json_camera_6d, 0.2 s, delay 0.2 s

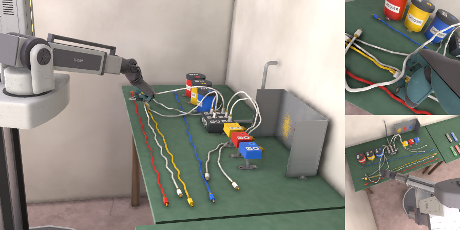R -146 -65 1946, -24 79 57, 96 9 27, 0, tips 18 36 105, 21 57 103, 7 33 70, -8 29 64, -17 31 57. Base. Camera 1518, 5 -92 -38
{"arm": {"position": [-0.146, -0.065, 1.946], "rotation": [-0.157, -0.612, 0.775, 0.959, 0.092, 0.267], "gripper": 0.000, "thumb": [0.018, 0.036, 0.105], "index": [0.021, 0.057, 0.103], "middle": [0.007, 0.033, 0.070], "ring": [-0.008, 0.029, 0.064], "little": [-0.017, 0.031, 0.057]}, "base": [0.000, 0.000, 0.000]}

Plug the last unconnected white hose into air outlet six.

{"arm": {"position": [-0.126, -0.130, 1.907], "rotation": [-0.248, -0.326, 0.912, 0.964, 0.013, 0.267], "gripper": 0.000, "thumb": [0.020, 0.053, 0.094], "index": [0.022, 0.043, 0.093], "middle": [0.007, 0.033, 0.071], "ring": [-0.008, 0.029, 0.063], "little": [-0.016, 0.031, 0.057]}, "base": [0.000, 0.000, 0.000]}
